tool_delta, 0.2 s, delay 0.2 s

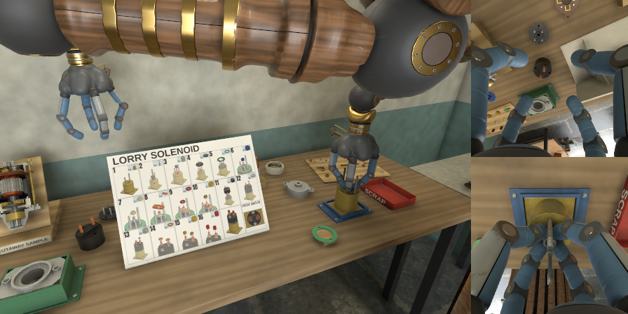R 358 466 753, 0 100 0, 90 0 -43, 15, tips 0 -17 179, 17 0 179, 0 18 179, -18 0 179. L -407 254 743, 0 100 0, 77 0 64, 83, tips 0 52 179, 51 0 179, 0 -51 179, -51 0 179. Base. Camera 569, -1 43 90, 100 3 0

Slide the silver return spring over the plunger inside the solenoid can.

R510505437500500500507t500495499i505500499m500504499r495500499 L512489600500500485501t500500500i500500500m500500500r500500500 B500500500
